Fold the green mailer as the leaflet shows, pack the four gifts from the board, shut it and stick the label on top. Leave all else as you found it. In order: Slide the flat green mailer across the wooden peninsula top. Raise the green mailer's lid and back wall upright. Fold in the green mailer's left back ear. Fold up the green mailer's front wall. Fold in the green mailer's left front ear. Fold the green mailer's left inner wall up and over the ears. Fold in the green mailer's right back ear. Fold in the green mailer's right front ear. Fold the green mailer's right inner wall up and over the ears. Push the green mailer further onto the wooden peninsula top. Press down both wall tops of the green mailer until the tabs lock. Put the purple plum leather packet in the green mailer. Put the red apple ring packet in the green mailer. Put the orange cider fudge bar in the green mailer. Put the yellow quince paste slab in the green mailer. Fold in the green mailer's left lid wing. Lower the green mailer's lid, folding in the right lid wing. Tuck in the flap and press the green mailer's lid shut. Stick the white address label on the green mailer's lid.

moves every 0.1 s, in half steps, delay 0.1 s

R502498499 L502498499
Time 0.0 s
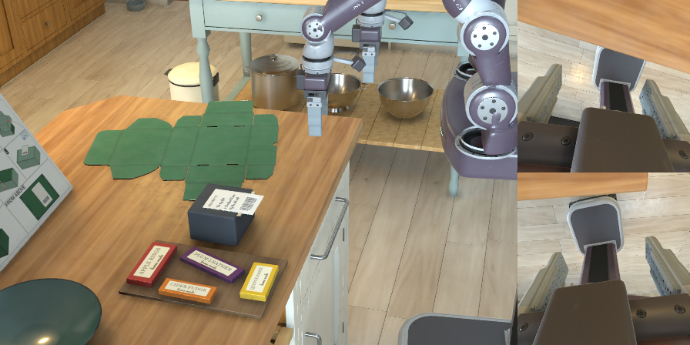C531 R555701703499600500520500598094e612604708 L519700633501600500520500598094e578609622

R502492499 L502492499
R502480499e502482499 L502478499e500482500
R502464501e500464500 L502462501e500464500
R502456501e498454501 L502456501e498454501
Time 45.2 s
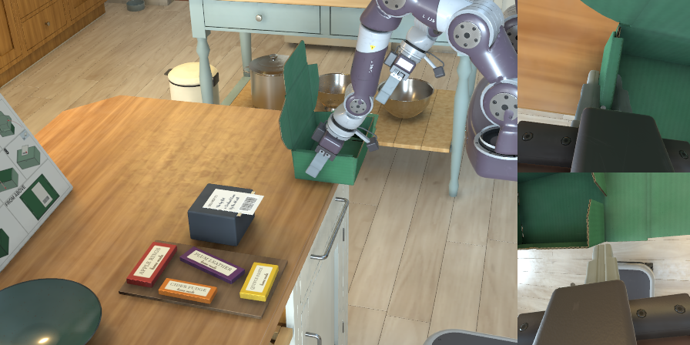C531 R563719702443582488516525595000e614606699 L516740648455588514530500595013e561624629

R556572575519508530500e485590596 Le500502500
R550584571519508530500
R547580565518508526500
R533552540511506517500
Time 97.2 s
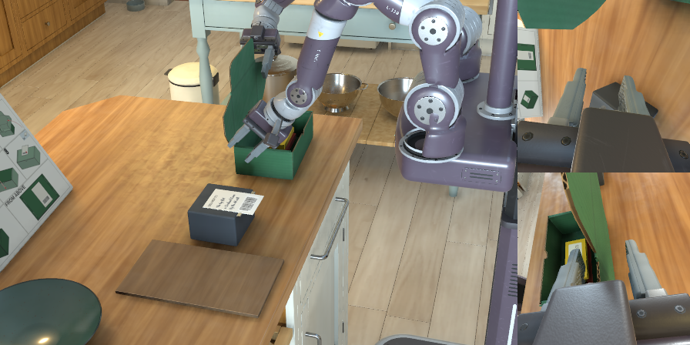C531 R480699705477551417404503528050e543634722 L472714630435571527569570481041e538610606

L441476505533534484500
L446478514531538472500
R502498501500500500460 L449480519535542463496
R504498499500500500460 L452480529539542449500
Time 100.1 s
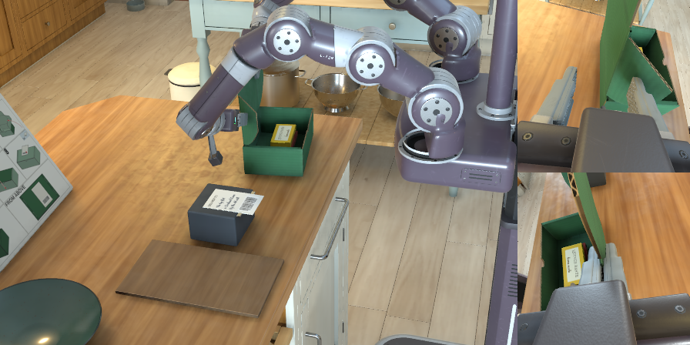C531 R480699705479552417404503526007e543634722 L470705658526543587596498472062e504632602

L514500554
L507498546500500500476
L505498530500506500500
L505498517502512499478
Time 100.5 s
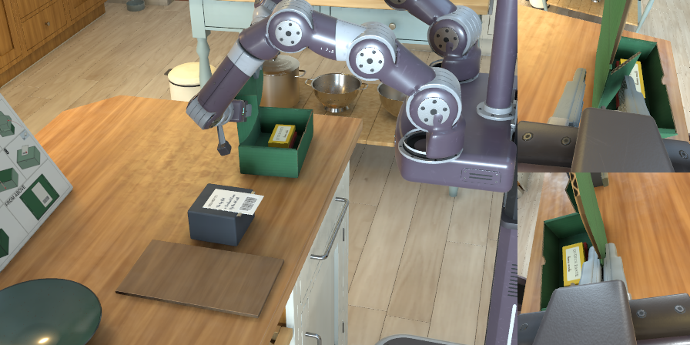C531 R480699705477551417404503528007e544634722 L473706669526543586596498472036e506631608

hold
R503498497 L499498502500504500486
R512498497
R520500503500500500529
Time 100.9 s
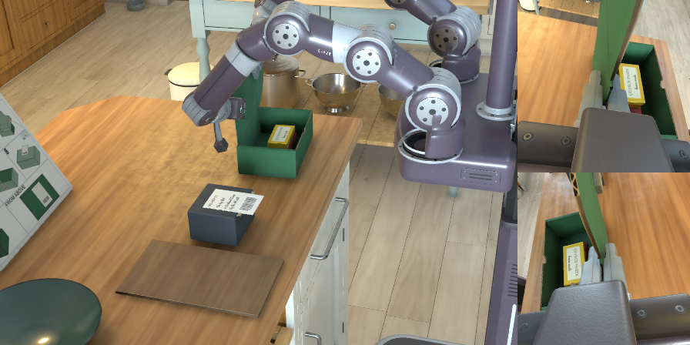C531 R480699705477551417404503528007e544634722 L473705672531542585594497467009e505634610

R527504529
R532506559
R533510569
R534512559
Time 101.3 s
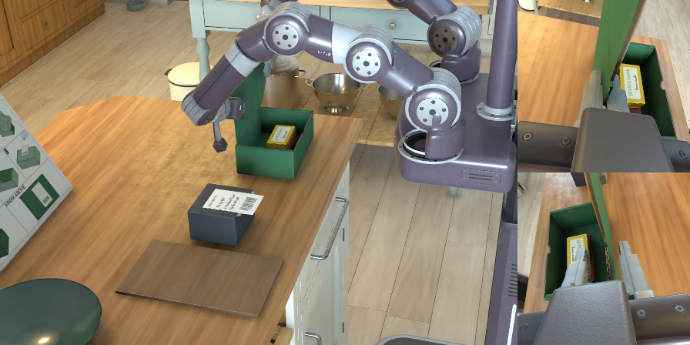C531 R485700711477551417404502528036e546634726 L473705672532542585594498466008e504634610

R540506523
R542500487
R539496463
R529496452
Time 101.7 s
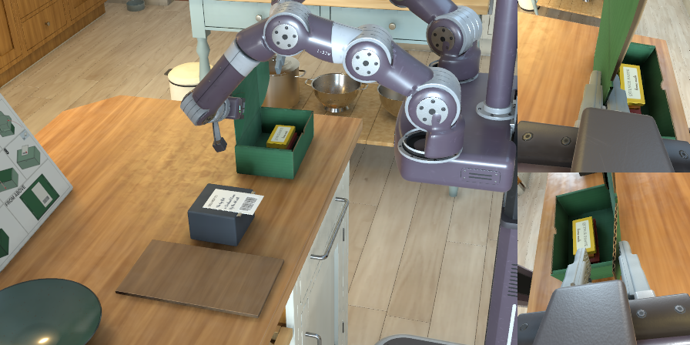C531 R492702718477551417404502528036e550633729 L473705672532542585594498465008e504634610

R516496443
R503498441
R489498441
R478500440501494502487 L505498511501494502500
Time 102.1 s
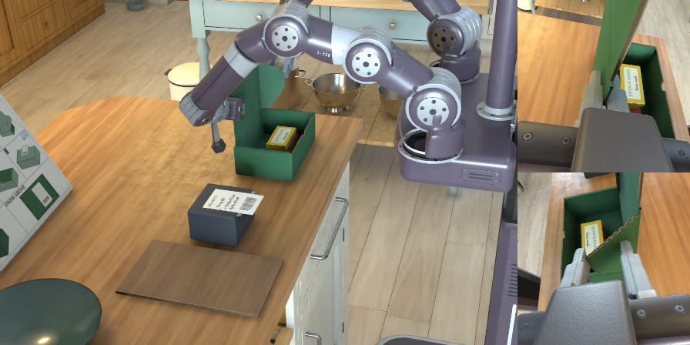C531 R496702710475552418405502530040e552627725 L473705670533542584593498464008e504635610

R489506462506496519500 L518500503505496517500
R508512479511498536476 L530502497511498536500
R528520490515498552500 L543508491516500554500
R535528490518500561489 L547514490518500559500
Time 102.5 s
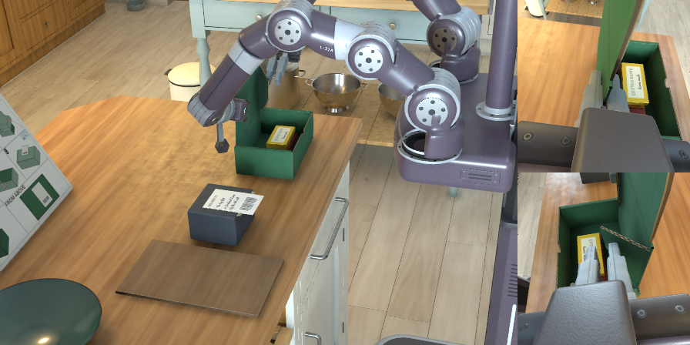C531 R494703701470551420405489528011e551624721 L475706671526543587594511467008e507630609

R535536490519500563500 L547520488519500563500
R535542490519500563500 L543526489517502564500
R531544491518500561500e515542516 L538530489516502560500e504504499
R525542493516500556500 L533530490514502554500
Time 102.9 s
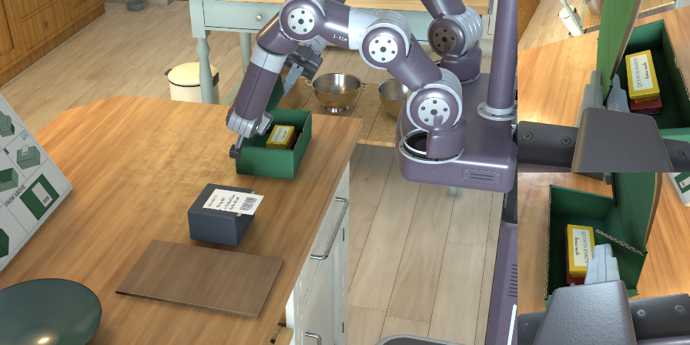C531 R501710700449543426419446524000e556625722 L484709668507538592579554472008e512626608

R513524494512500534500 L519522494508500533500
R505508496506500513500 L507510496503502512500
hold
hold
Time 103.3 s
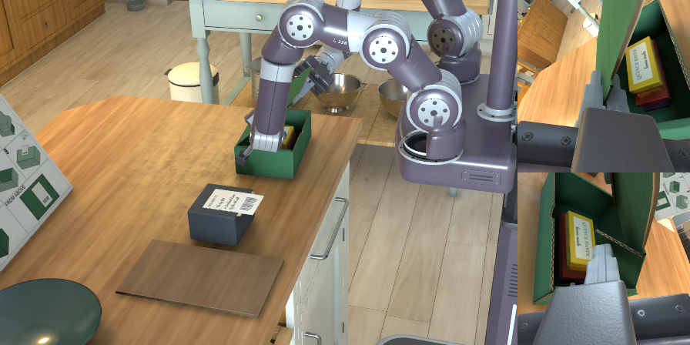C531 R504716699439535429436426519000e558632725 L489713667498532595562574476008e511629607

hold
R529480533
R557458565
R563434565506506492500
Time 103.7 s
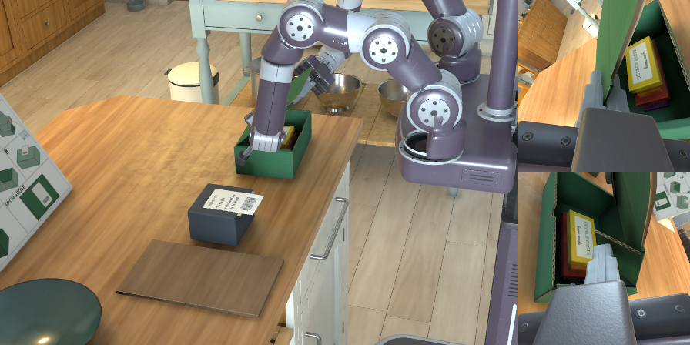C531 R506715701439535429436425519000e560631726 L489713667498532595562574476008e511629607

R554414542514512483500
R538400514522518475500
R522396491524522470500
R498416459527524465500
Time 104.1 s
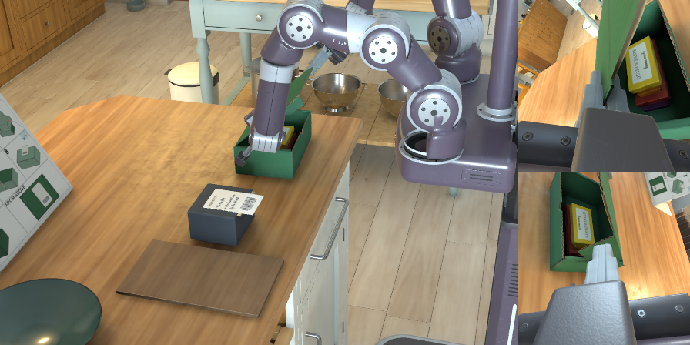C531 R517699711437547438430431518000e575612720 L489713667498532595562575476008e510629607

R477442430527526465500
R463466409526524469500
R460484399522520475500
R465508396514514483500 L502500499
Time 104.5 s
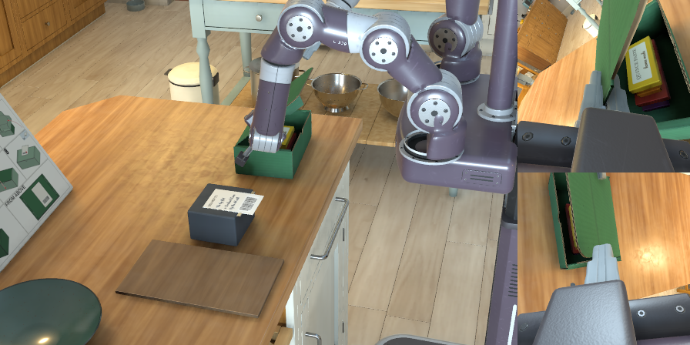C531 R513686699442571461419445520000e587596695 L489713667498532595562575476008e510629607

R476528399508508491500
R506544429e481506485
R533554465e486512496 Le496500501
R536564489e476520505 Le494500500
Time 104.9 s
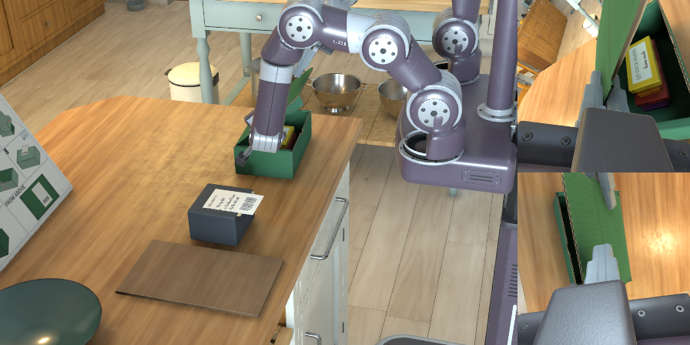C531 R508691679445578470416450522000e586595688 L489713667498532595562574476008e510629607

R524570495
R502574501
R485570505
R469562509
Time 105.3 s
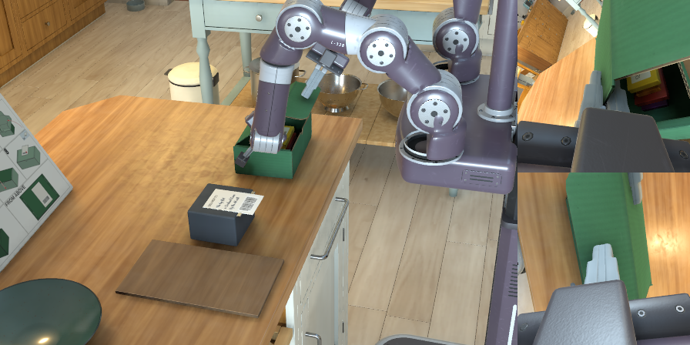C531 R512704678444577470417449522000e580601689 L489714667498532595561575476008e510629607

R462550511 L500498500499498498500
R475540507 L506504498502498508500
R494532502 L513510496506500519500
R508528498 L517516495505502525500
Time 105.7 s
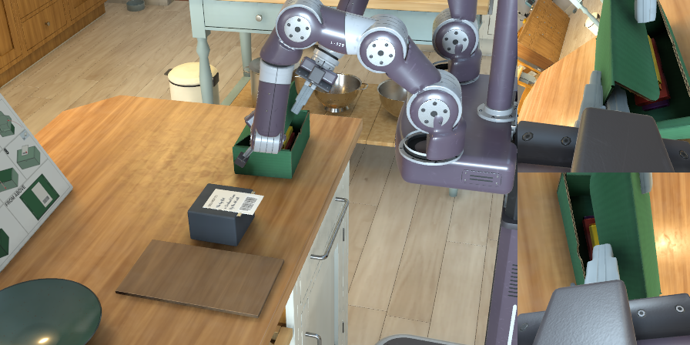C531 R505715680445578469416450522000e569609691 L488714667496531595560577477008e510630608

R508526498 L517518495505502525500
R508526498 L516518497505504525500
R504522499 L514516498506504521500
R504512499 L510512499504504513500
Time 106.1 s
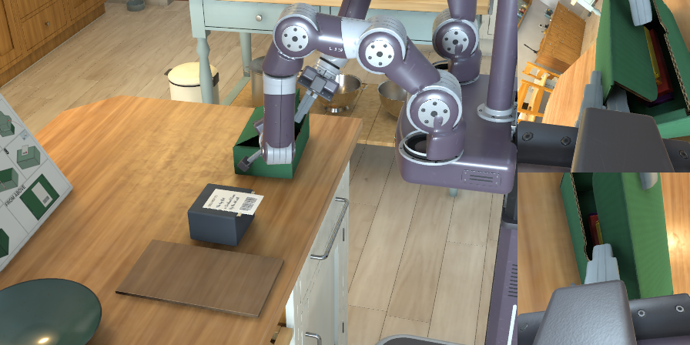C531 R506721680445578469416450522000e567613692 L490717666490526596544588481008e508635608

R502504499
hold
hold
R522468510 Le506500498
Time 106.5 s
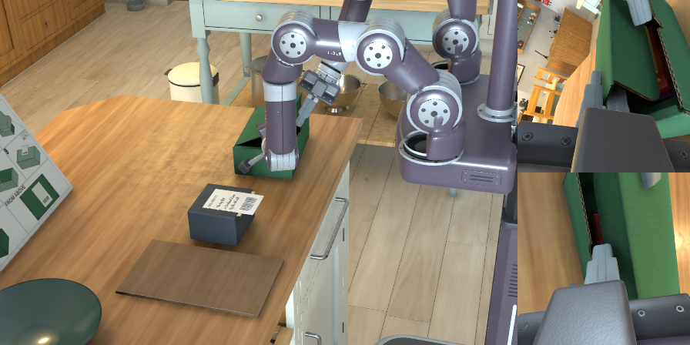C531 R507723679446578469416450522000e566614692 L491719666489523597538591483008e507637608

R540440515
R527420507501498502500
R498420494
R460444493500498500500
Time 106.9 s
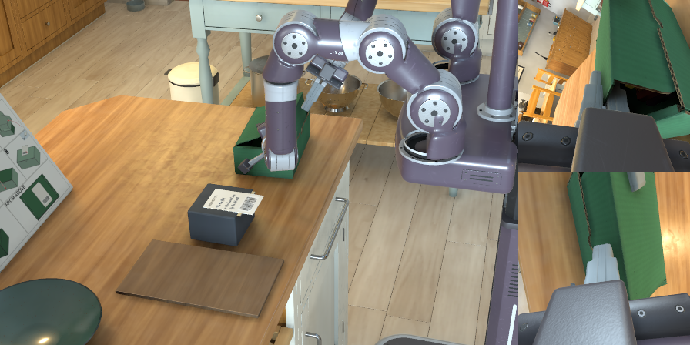C531 R512711681445578469417449522000e574606691 L491719666490523597538591483008e508638607

R437478498
R441512505
R461530508
R481524506 L504502499
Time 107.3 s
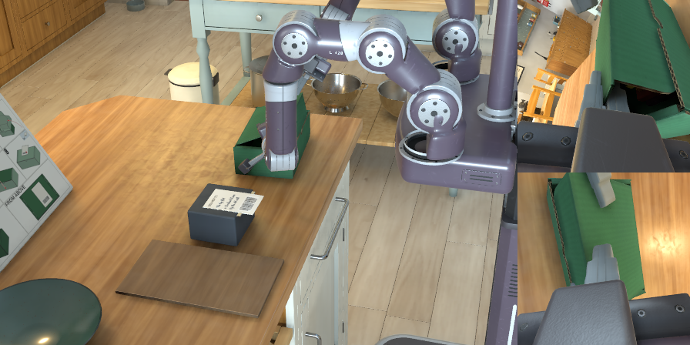C531 R501708681446578469416450521000e570604691 L491719666490523597538591483008e508637607

L504504493496500499510
L503502468488500501508
L499494440480500504500
L499486425475500505497
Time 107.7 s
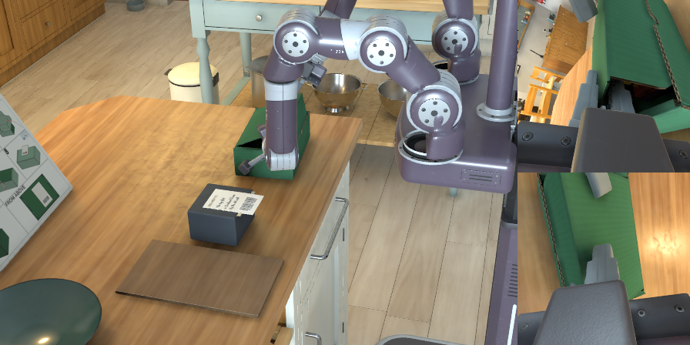C531 R499711682446578469416450521000e567607692 L492719662490528596538590478017e508636606

L498480423473500508500
L497470428477500507500
R504502501 L498458436482502503500
R508514500 L497452440486502502500
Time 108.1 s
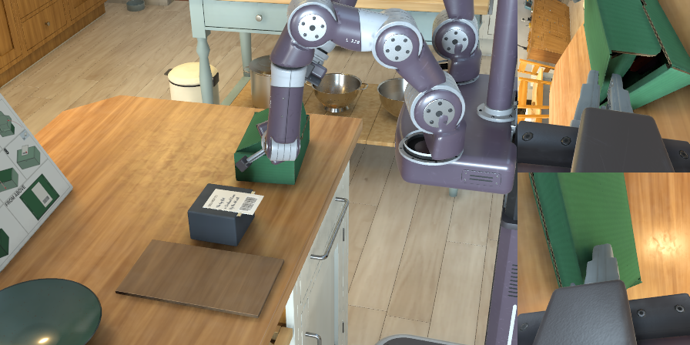C531 R499710681445578469416450521000e567607692 L491714647488543590534587463014e514624596

R514526498 L497454447490500503500
R516532497 L499470467494500502503
R516536497 L501488489
R514536498
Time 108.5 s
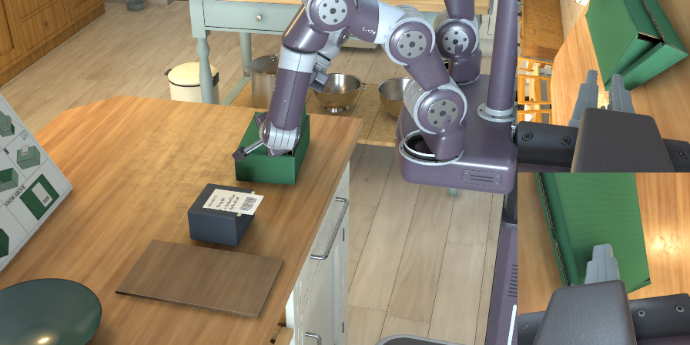C531 R501716681445578469416450521000e565609692 L490707638487548587533585458017e521615589

R512534499 L502498501
R510528499
R508522498
R506512498
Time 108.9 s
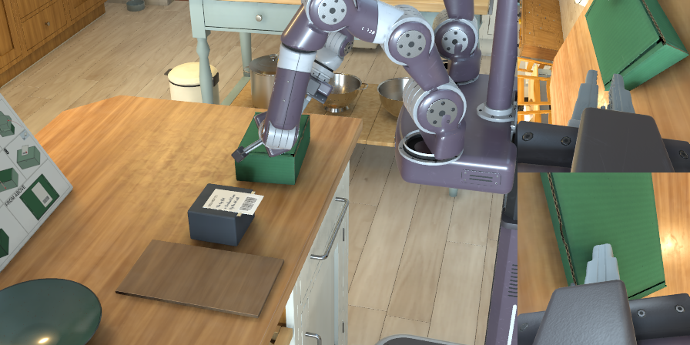C531 R502722681445578469416450521000e563614693 L490707638488548587533585458017e522615589

hold
hold
R490452509498498499500 L492498446503478512500
R475408520492496500500 L484498390506456521504
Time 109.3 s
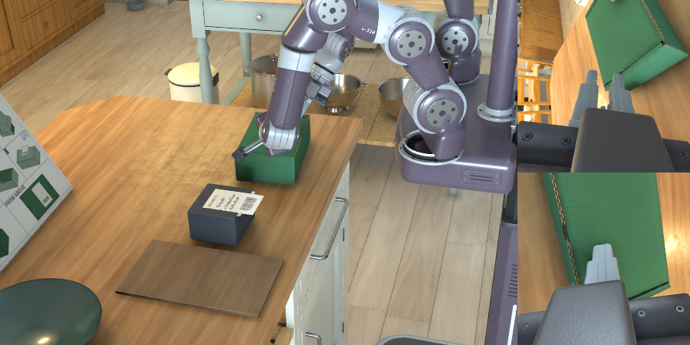C531 R503723680446578469416450521000e562615693 L490707638487548587533585458017e522615589

R452396535485492500500 L479496360508444527500
R433414549481490499500 L480498362508444527505
R419426564479488498500 L477500365508444527500
R415428571479488498500 L477502365507444525505
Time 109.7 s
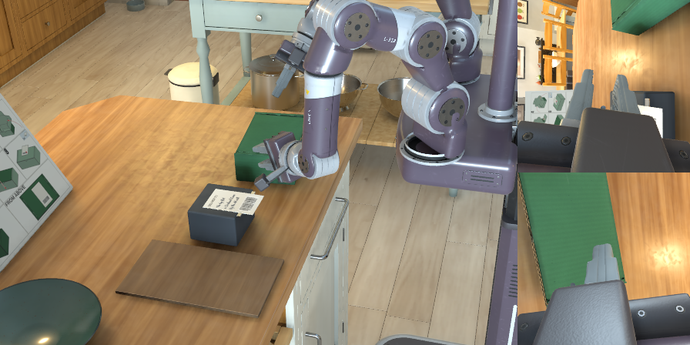C531 R492704688448574458415452521000e563607698 L486707610447536576529593476026e527617573

R419430570479488498500 L477500365507444525500
R429432563479488498500 L480498362508444527504
R458454540 L479496360506442527500
R484480517494498502500 L482498370505446525505
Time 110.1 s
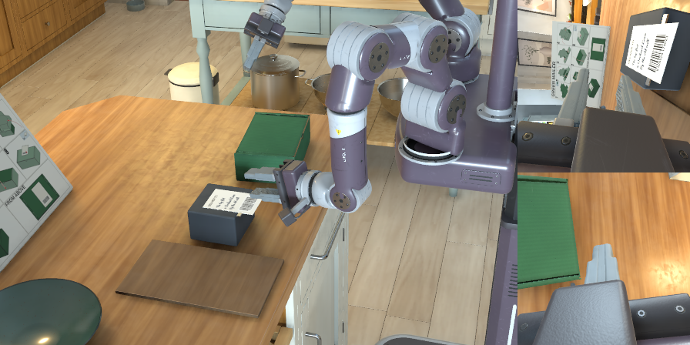C531 R476690702454568443412458520000e555612708 L481707582416520551518598491035e532625556

R499494502 L490498415505464517500
L498498465
hold
hold
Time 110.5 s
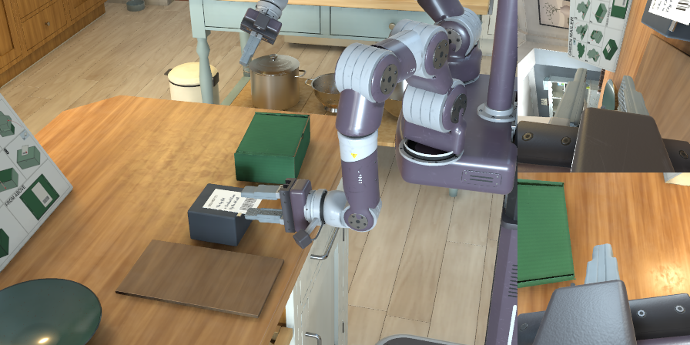C531 R475689702454567442412457521000e554614710 L478707567406510533510599497040e534632549

L502498501
hold
B499500500
B492496500
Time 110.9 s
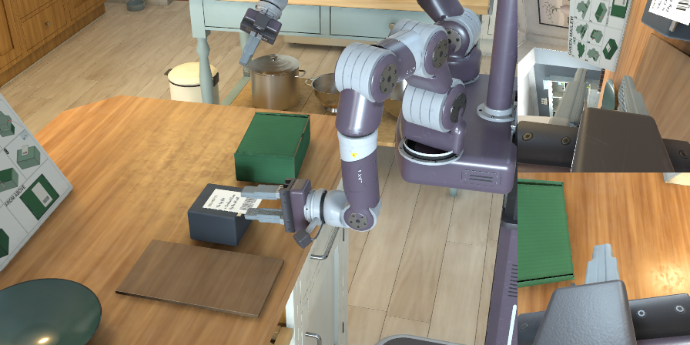C531 R475689703454567442412457521000e554614710 L478707568406511533510599497040e534632549

B479488501
R509496502500500500500 B465480502
B456475502
B452473502
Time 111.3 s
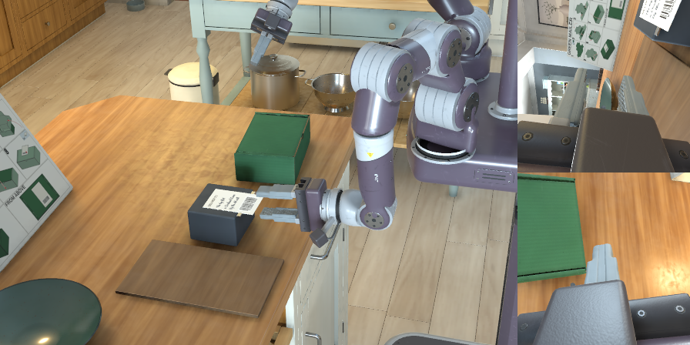C531 R485690704454568442412458520000e563613711 L489707569406511533510599497040e544632550

B454474502
B462479502
B475487501
R489504499 B489494500
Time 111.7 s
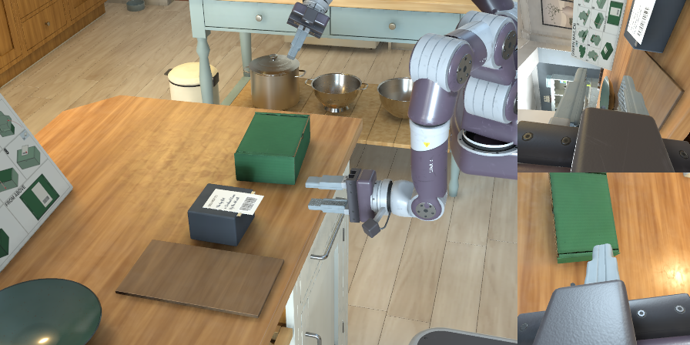C531 R507689708454567442412457520000e582614715 L511706573406510532509599497040e565632554

hold
hold
hold
hold
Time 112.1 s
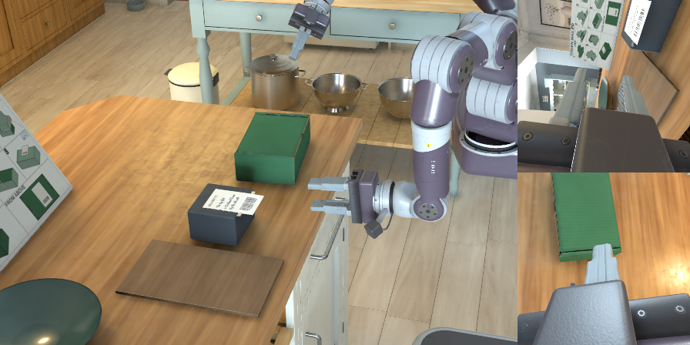C531 R506690708455568442412458520000e585614716 L511707573406511532510599497040e568632555

hold
hold
hold
hold
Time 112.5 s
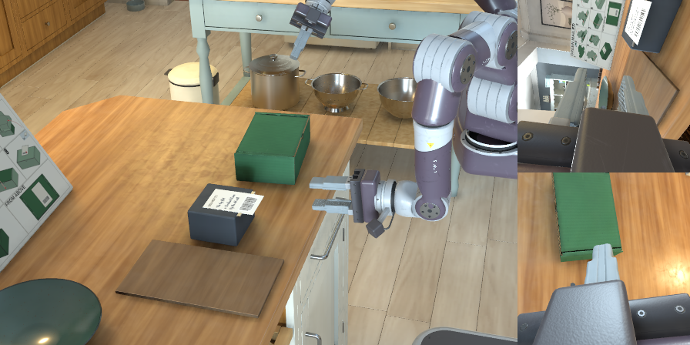C531 R507689708454567442412457520000e586614716 L512707573406510532510599497040e568632555

hold
L500502506
L476528532
L447558560500500500497
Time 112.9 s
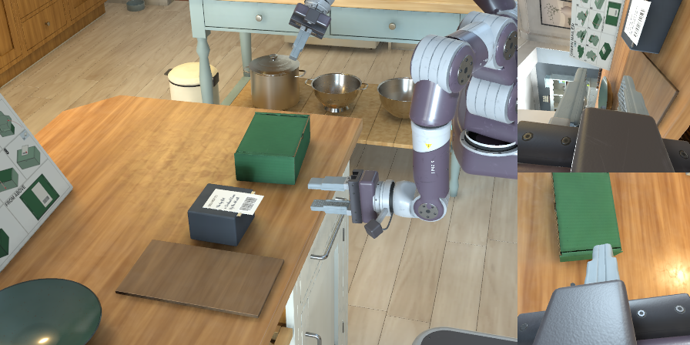C531 R507689708454567442412457520000e586614716 L510708574406510532510599497040e567633555

L428574575
L425576578500500500496
L420558569
L418536555
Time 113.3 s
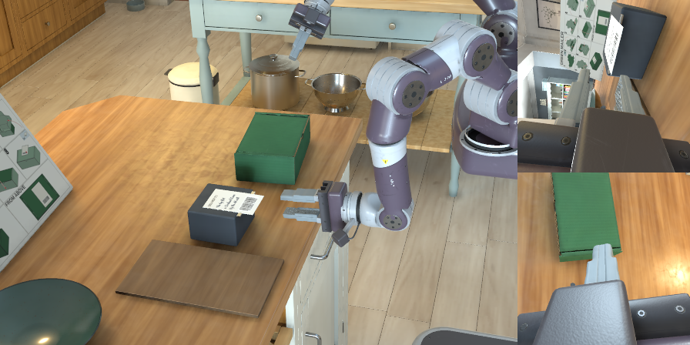C531 R506690708454568442412458520000e586614716 L496723588406510533510599497033e551647566

L425518541
L441506526500498500497
L466500512
L489498505
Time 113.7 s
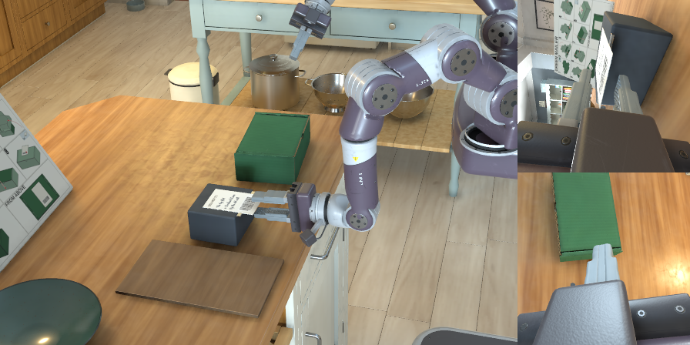C531 R507689708454567442412457520000e586613716 L481727596406510532509600497030e542653578

hold
L502496499498500501470
hold
L501498502500500500500
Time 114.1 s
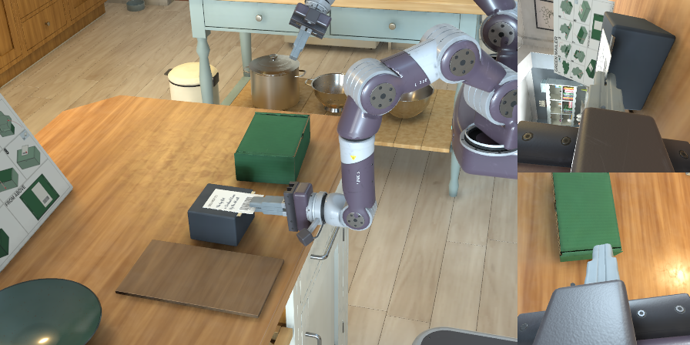C531 R507689708454567442412457520000e586613716 L480727596406510532509600497000e541653579

hold
hold
hold
L502496499
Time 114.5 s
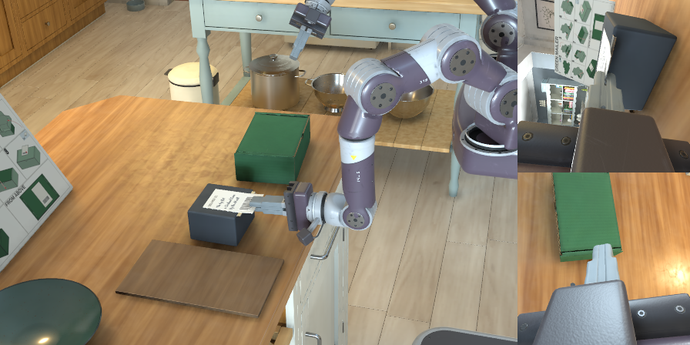C531 R507689708454567442412457520000e586614716 L480727596406510532509600497000e541653579

L502474499
L502448499
L502430501
L512428497
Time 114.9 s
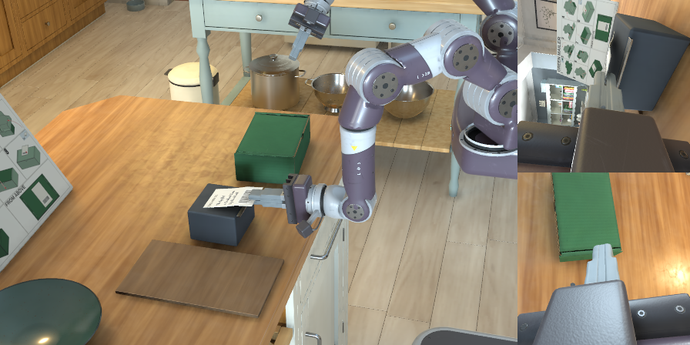C531 R507689708455568442412458520000e586614716 L480720596406510532510599497000e543648579

L551434476
L593444462
L601464489500500500500
L578482539500498500500
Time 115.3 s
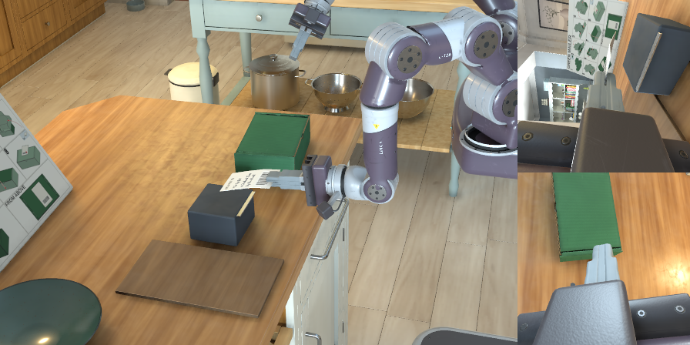C531 R507689708455567442412458520000e586614716 L493708591406511531510599497000e551634575

Re498502499 L540494599502496499500e476496582
L509500641501496498500
L500502661499496498500
L512498661499496498500
